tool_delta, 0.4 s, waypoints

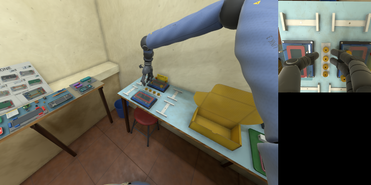R 68 490 722, -1 100 0, 65 1 76, 35, tips 0 -29 177, 15 28 178, -15 28 178. Base. Camera 581, 0 65 76, 100 0 0

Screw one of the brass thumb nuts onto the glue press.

R501504564500499500499t500500500i500500500m500500500 B500500500
